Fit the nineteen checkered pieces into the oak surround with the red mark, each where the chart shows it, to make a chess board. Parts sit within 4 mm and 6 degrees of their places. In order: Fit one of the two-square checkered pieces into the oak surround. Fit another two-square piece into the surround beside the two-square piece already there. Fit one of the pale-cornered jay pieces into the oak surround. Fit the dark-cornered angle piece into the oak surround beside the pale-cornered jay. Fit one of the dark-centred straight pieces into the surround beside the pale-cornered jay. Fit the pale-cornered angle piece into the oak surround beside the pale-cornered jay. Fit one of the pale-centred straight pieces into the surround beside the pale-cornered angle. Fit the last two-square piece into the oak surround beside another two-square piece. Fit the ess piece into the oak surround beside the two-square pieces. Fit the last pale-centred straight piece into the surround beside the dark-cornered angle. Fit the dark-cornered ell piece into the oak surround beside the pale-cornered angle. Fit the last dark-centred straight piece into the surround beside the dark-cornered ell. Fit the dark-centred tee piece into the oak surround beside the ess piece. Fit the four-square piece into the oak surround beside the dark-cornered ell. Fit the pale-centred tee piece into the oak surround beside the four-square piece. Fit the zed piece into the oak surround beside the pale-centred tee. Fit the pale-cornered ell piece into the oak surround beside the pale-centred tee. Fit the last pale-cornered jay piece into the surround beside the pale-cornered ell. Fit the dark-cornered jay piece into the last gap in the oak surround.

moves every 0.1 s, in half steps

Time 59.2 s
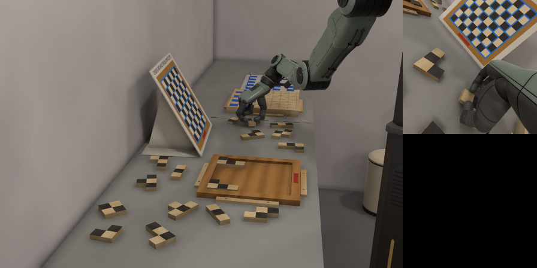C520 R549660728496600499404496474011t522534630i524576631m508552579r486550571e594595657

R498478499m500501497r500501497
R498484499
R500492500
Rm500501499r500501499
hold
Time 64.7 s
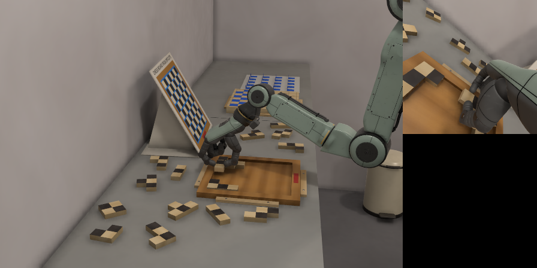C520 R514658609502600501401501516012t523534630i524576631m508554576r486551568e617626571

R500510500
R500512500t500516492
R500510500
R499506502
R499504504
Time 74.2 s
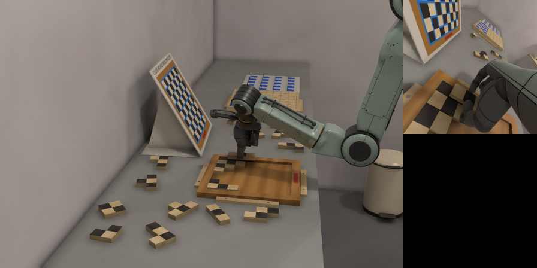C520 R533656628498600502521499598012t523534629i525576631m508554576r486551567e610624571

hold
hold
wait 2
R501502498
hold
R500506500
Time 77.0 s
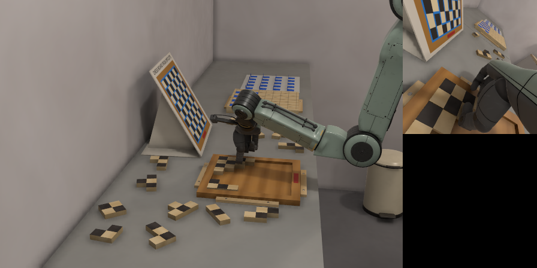C520 R533660629497600502520499598019t523529629i523583630m508552588r486548579e611625571

Ri499500500
R500498500r500500501
R498492499
R498482496
R492472487500494500500
R477462473500488500500
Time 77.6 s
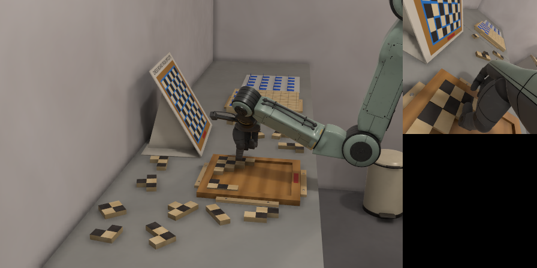C520 R532656627497600502518499598019t523529629i523583630m508552589r486548580e610625571

R458466451500480500500
R442484428501472498500
R430496416501468498500
R426498411498466499500
R426500409498464499500
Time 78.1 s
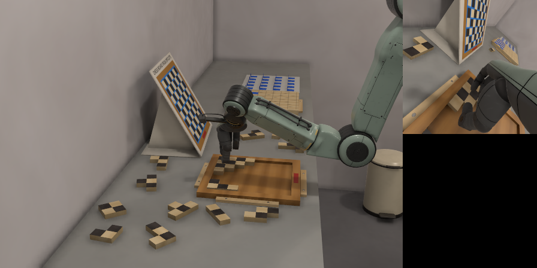C520 R516651608498600502493498600019t523529629i523583630m508552589r486548580e604623567

R426502409500464500500
R426500409499464502500
R423500409499462502500
R423500409499462502500
R425500410497464501500
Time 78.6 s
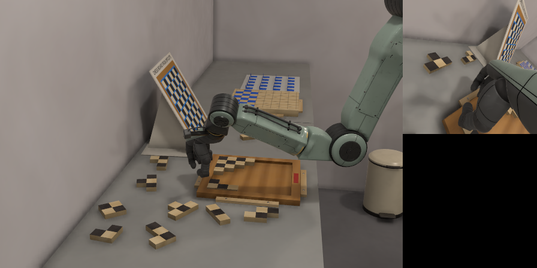C520 R495651582498600502459497591019t523529629i523583630m508552589r486548580e595620562

R426500409497464501500
R426500409499464502500
R424500408499464502500
R423500409499464502500
R423500409499464502500
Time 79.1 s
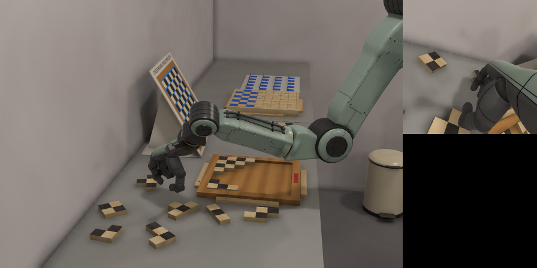C520 R474652557499600502430498572019t523529629i523583630m508552589r486548580e582614554

R425498410499464502500
R425498410499464502500
R426500409498464503500
R427506414498464503500
R434514421501468503500
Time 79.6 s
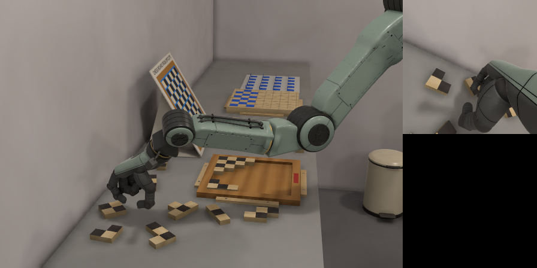C520 R454652532498600502410498544019t523529629i523583630m508552589r486548580e567602546

R448520440499476502500
R466522461498484503500
R483518479498490503500
R494508494
hold
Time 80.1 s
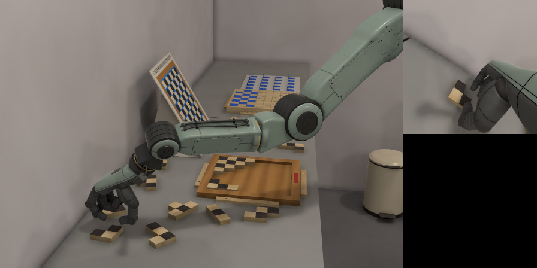C520 R446657521497600502405497531019t523529629i523583630m508552589r486548580e559594542

hold
hold
hold
R499510502
R499520502
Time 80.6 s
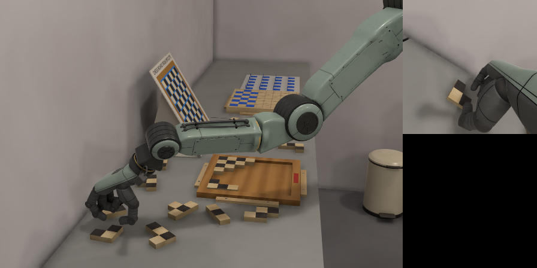C520 R446658522497600501405497531019t523529629i523583630m508552589r486548580e559595542

R500524500
R500522500t499502500i500499500
R500514500t500502500
R502508501t500505499i501495499m500500498r500501498
Rt500499500i500500501m500501500r500501500
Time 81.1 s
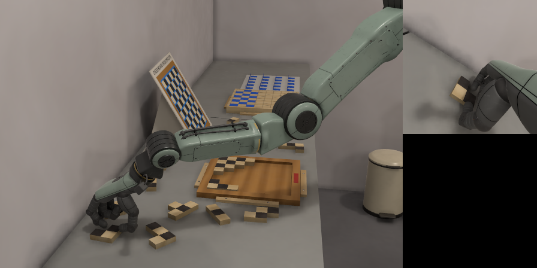C520 R446663522497600501405497531016t522532628i523582630m508552589r486548579e559594542

R500502500t500503499i500496499m500500499r500500499
Rt500498501i500499501m500500501r500499501
Rt500503500i501496500
Rt500503501i501496501r500500501
Rt500504500i501495500
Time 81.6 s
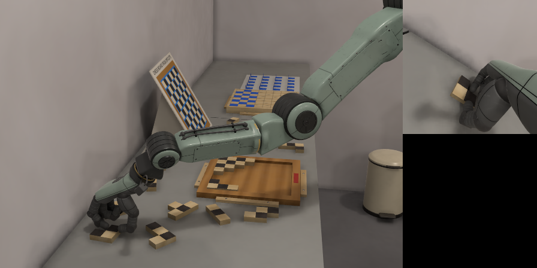C520 R446663522497600501405497531012t522534629i524577631m508552589r486548580e559594542

Rt500499500i500499500
Rt500504498i500494497m500500499r500500498
Rt501510495i502490494m500500496r500500496
Rt501515494i502487493
Rm500500496r500500496
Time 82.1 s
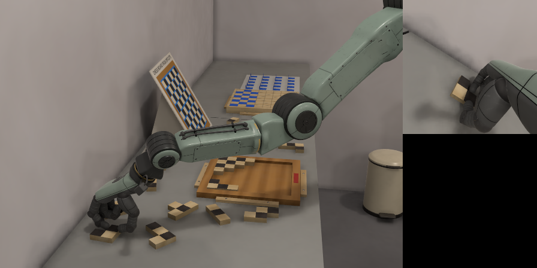C520 R446663522497600501405497531012t522534629i523577631m508552586r486548576e559594542

Rt501515494i502485493m500500496r500500497
R500498500i503485493m500500496r500500497
R500494500m500500496r500501497
R500488500
R500482500t501516493m500500496r500501497
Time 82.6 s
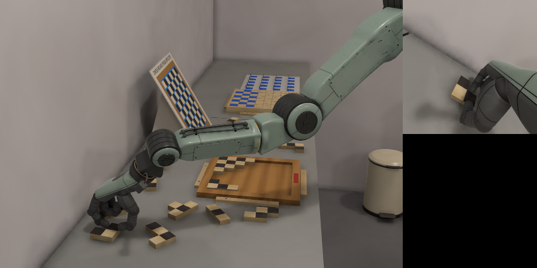C520 R446661522497600501405497531012t522534630i524576631m508553580r486549572e559594542

R502478501
R502480501m500501497r500501497
R500482500
hold
Rt502516492m500501499r500501499
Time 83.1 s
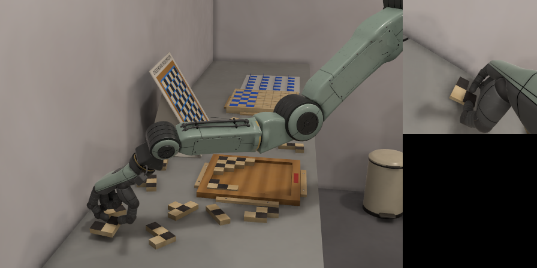C520 R446657522497600501405497531012t522534630i524576631m508554576r486550568e560595542

hold
hold
R510488511
R522478524497500501500
R539478540
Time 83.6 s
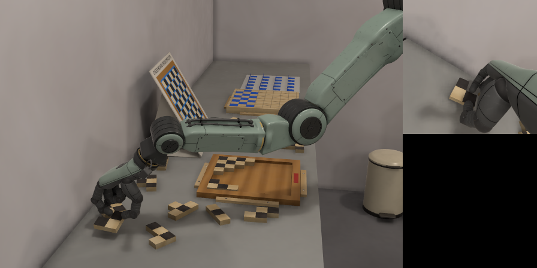C520 R449654525497600500405497531013t522534630i524576631m508554576r486551568e563598544

R550480552498498499500
R558486562497498498500
R568494571496498499500
R578500582497498498500
R585502589495498497500
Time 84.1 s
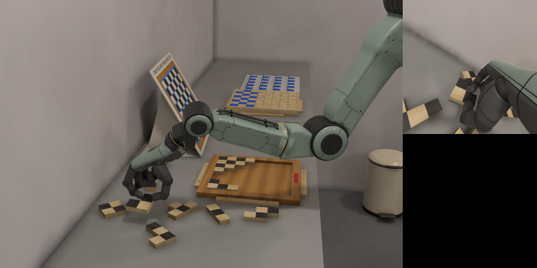C520 R465651542496600497405497530013t522534629i524576631m508554576r486551568e580613555

R587500593495498497500
R587502593497498498500
R589502591497498498500
R589502591495498497500
R586500592495498497500
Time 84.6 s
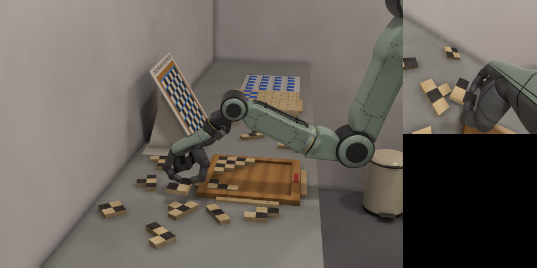C520 R491651569497600492404500527013t522534629i524576631m508554576r486551568e602623565

R586500592495498497500
R587502593497498498500
R587502593497498498500
R589502591495498497500
R585502589495498497500
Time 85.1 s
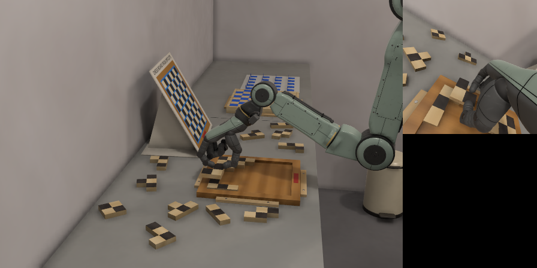C520 R515651594498599487403502525013t522534629i524576631m508554576r486551568e620626568

R584502588497498498500
R582500587497498498500
R580502583497498498500
R568508571498498496500
R552514555498498496500
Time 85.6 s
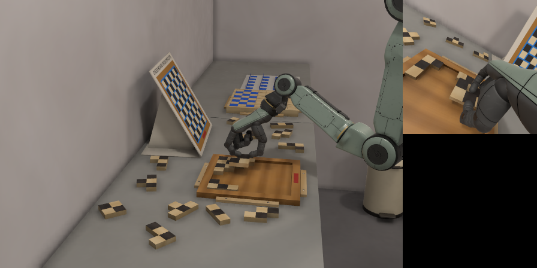C520 R536652615499599484403503523013t522534629i524576631m508554576r486551568e626627568

R530518534
R512520515
R504514505
hold
hold
hold
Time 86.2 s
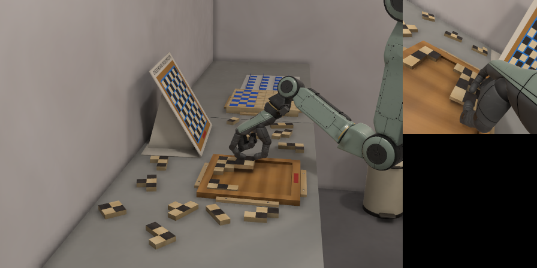C520 R539656619500599484403504523013t522534629i524576631m508554576r486551568e626627568

R501506503488498504500
R501510503478496507500
R501510503485498505500
R502510501494500501500
R500510500
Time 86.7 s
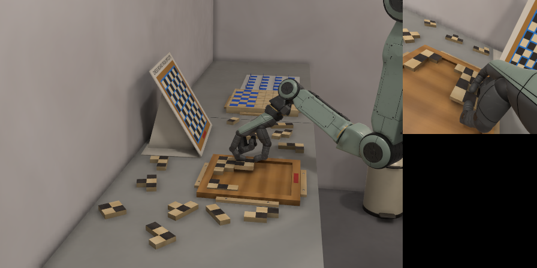C520 R539658619497596473402503521013t522534629i524576631m508554576r486551568e625626570

R500510500
R499508502
R498504503
R497500505
hold
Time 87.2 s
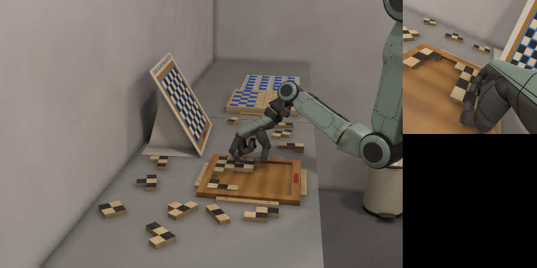C520 R538659619497596473402503521013t522534629i524576631m508554576r486551568e625626570

R498498499
hold
hold
hold
Rt503516492i502486494
R500500500t502513494i501489495
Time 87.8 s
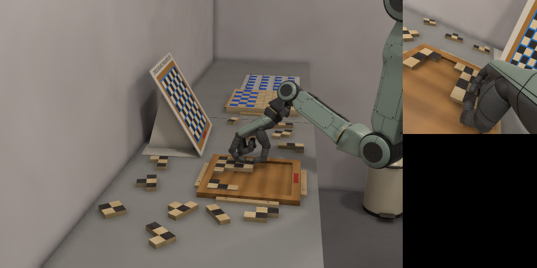C520 R538659619497596473402503521013t522534629i524576631m508554576r486551568e625626570

Rt500504498i500496498
Rt500499500i500500499
Ri501501500
Rt500498500
Rt500498500i500503500m500500501r500500501
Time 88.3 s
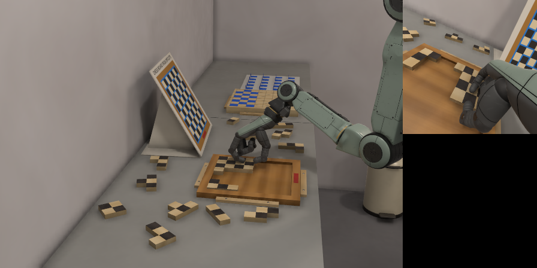C520 R538659619497596473402503521014t522533629i524577631m508554576r486551568e625626570

Rt500496500i499506500m500499506r500498506
Rm500499507r500499506
Rt500499499m500500507r500499507
Rm500500507r500499506
Ri499500499m500499506r500499505
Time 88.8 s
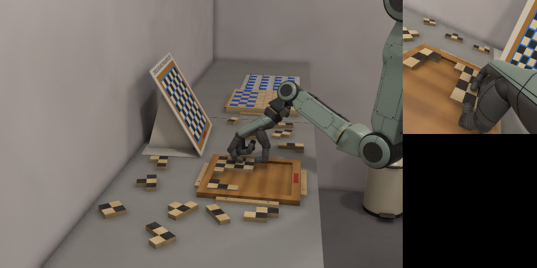C520 R538659619497596473402503521020t522530629i523583631m508553585r486549576e625626570

Rm500499505r500499503
hold
hold
R500496500r500500501
R500486500
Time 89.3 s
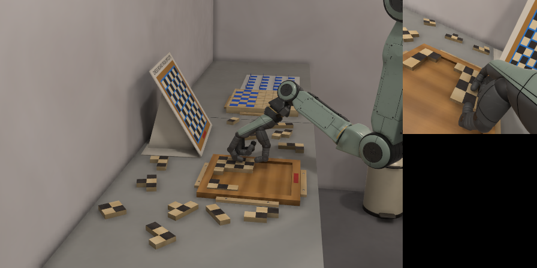C520 R538659619497596473402503521019t522530628i523583630m508552590r486548580e625626570

R500474500
R500462500
R499452502
R500454500
R500462500
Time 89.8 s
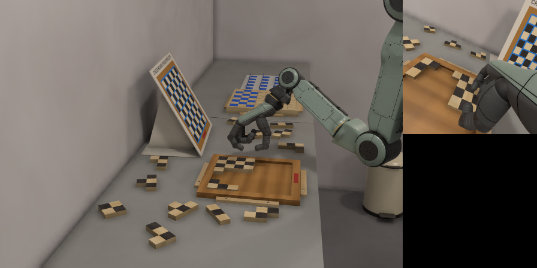C520 R538648619497596474402503521019t522530628i523583630m508552590r486548580e623626573

R500478500
hold
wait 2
Rt501497505i499505507
Rt500486516i497517517
Rt501473520i497532518
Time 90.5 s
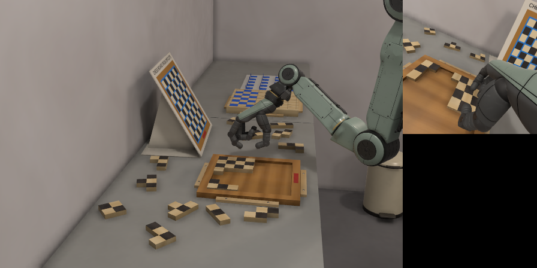C520 R538646619497596473402503521027t523525635i521590640m508552590r486548580e622626574

Rt501467514i499531510
Rt498472503i500522500
Rt496484498
Ri500504499
hold
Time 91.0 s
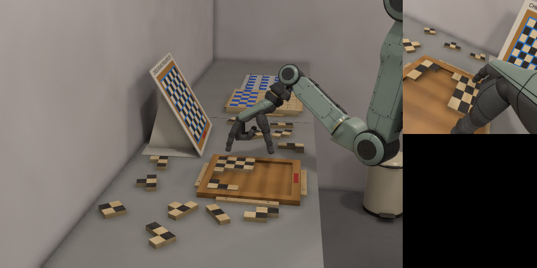C520 R538646619497596473402503521082t520488648i519625648m508552590r486548580e622626574

Rt500505501i500494502
R502500511t500509501i500489502
R508500524503500499500i500492501
R517500551507500500500t500503500i500497500
R525500579510500499500t500506501i500495501m500500499r500500499
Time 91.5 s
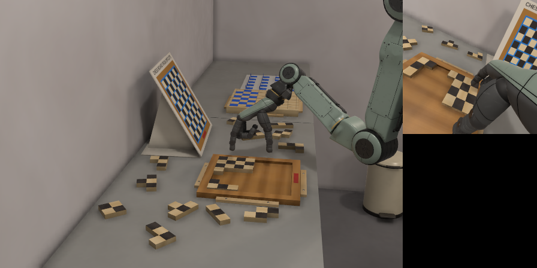C520 R540646625497597476402503521069t520496649i520615650m508552590r486548580e621626576

R531498599511498498500t500501500i500499500m499500500r501500500
R536500609513498499500t500503500i500497500m500500499r500500499
R537500615516500498500t500507501i500493501m500500497r500500497
R538500613516500498500t500499500i500502500m500500501r499500500
R538498613514500497500r500500501
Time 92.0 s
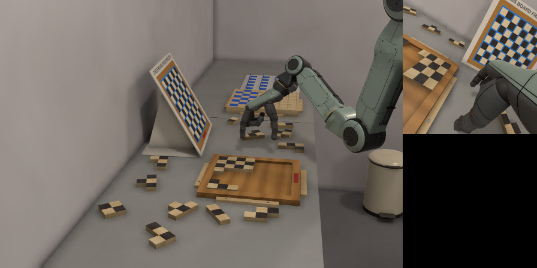C520 R549646653498599486402501520060t520502650i520609651m508553587r487548578e617622591

R537498615514500497500m500500502
R534498608516500498500
R531500595514500497500
R523500570511500498500
R515500543
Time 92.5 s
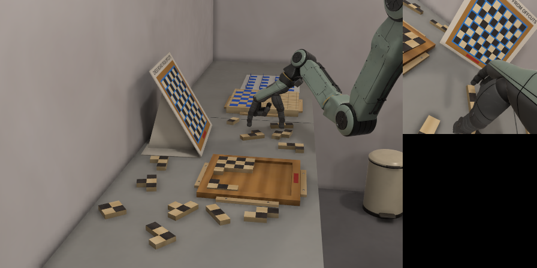C520 R558646682500600497402501520067t520498649i520615650m508552590r487548579e616616607

R507500519504500501500
hold
R500500500
hold
hold
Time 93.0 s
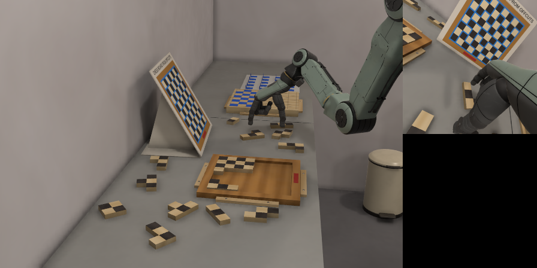C520 R560646686500600500402500520067t520498649i520615650m508552590r487548579e616616608

B505500500
B514500500
B526500500
B537500500
B546500500
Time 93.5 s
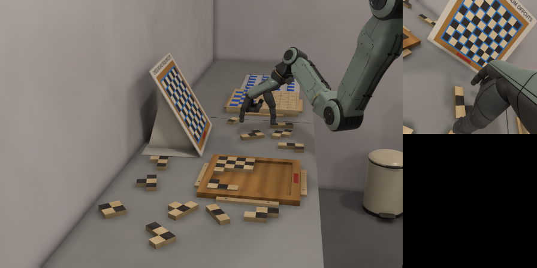C520 R550646694499600500402499520067t520498649i520615650m508552590r487548579e608616615

B551500500
B554500500
B554500500
B552500500
B547500500
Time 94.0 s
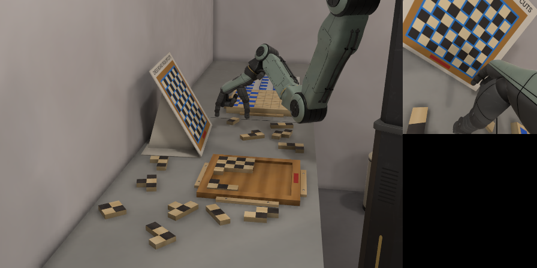C520 R527646714500600500402500520067t520498649i520615650m508552590r487548579e586616633

B539500500
B529500500
B517500500
hold
hold
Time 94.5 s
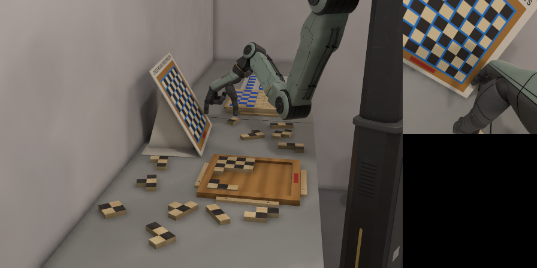C520 R519646721500600499402500520067t520498649i520615650m508552590r487548579e575616642

hold
hold
hold
R507500514
R515498531
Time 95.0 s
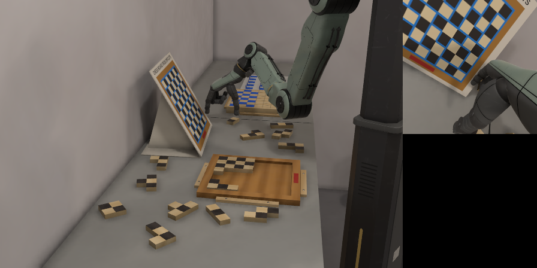C520 R520646723500600500402500520067t520498649i520615650m508552590r487548579e576615643

R499500559
R473500582
R432500582
R397502567501502498500
R388512544
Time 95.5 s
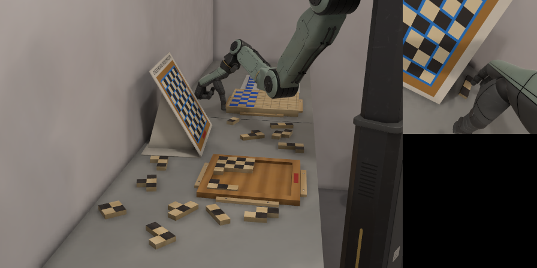C520 R508647740500600498402501520067t520498649i520615650m508552590r487548579e567603660

R397524526504500501500
R423530516
R449528509503498502500
R473520504
R490508501
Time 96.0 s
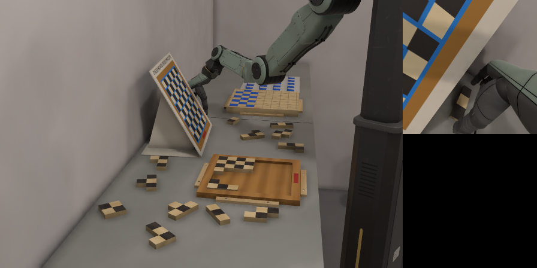C520 R489654745501600499402501519067t520498649i520615650m508552590r487548579e557593667

hold
hold
R498510499500498500500
R496520499500496500500
R494524501
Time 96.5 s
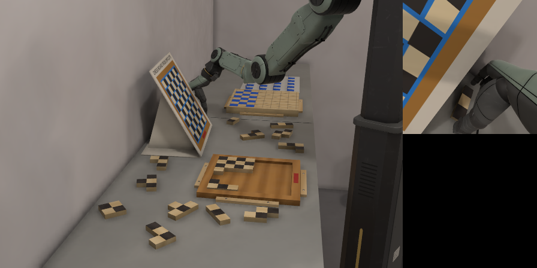C520 R488656745500600500402500517067t520498649i520615650m508552590r487548579e557592667

R498520499
R500514500t500501500i500499500
R500508500t500508501i500492501m500500498r500500498
R500504500t500501500i500499500m501500500r500500501
Rt500505500i500496500m500500499r500500499
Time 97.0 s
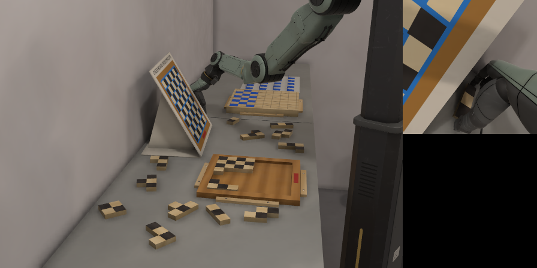C520 R488659745500600500402500517060t520502650i520610651m508552589r487548579e556591668

Rt500512501i500489501m500500497r500500497
Rt500522500i501478500
Rt501521500i502479500m500500496r500500496
Rt501521499m500500496r500500497
Ri501480500m500500496r500500497
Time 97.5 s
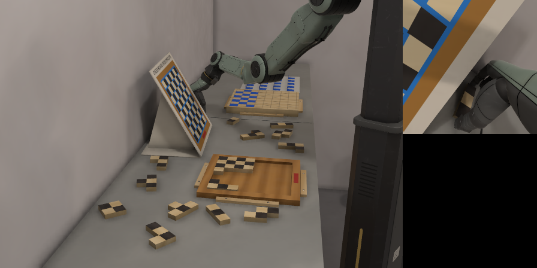C520 R488659745500600500402500517056t520505649i520608651m508553583r487549574e556591668

Rm500500496r500501497
R500498500m500500496r500501497
R500494500
R500488500m500500497r500501497
R501482498
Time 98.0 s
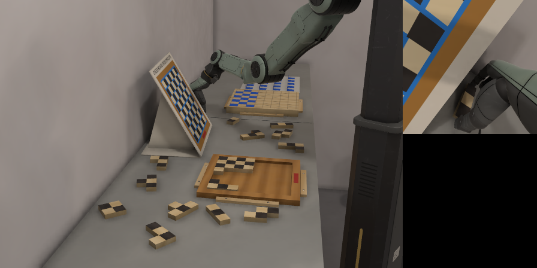C520 R488658745500600500402500518056t520505649i519607651m508553578r487550569e556592668

R501478498m500501498r500501498
R500480500
R500484500
R500490500
hold
